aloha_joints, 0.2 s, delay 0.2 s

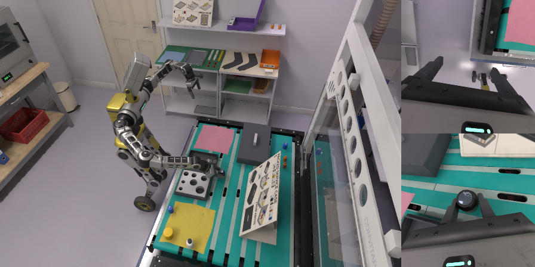R joints 83 43 -95 60 -87 31 -3, 702 -291 40, 70 24 -67, 33 -94 0, 44. L joints 98 74 -75 118 -88 99 34, 405 320 181, 26 0 -97, -16 -99 -5, 110. Torso joints 409. Base. Camera 826 -1231 1370, -18 68 -71, 98 21 -4
[1.719, 1.286, -1.309, 2.054, -1.533, 1.723, 0.594, 1.00, 1.455, 0.743, -1.664, 1.048, -1.521, 0.545, -0.048, 0.40, 0.409, 0.000, 0.000, 0.000]

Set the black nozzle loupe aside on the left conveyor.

[1.719, 1.286, -1.309, 2.054, -1.533, 1.723, 0.594, 1.00, 1.425, 0.735, -1.664, 1.035, -1.527, 0.509, -0.056, 0.32, 0.409, 0.000, 0.000, 0.000]
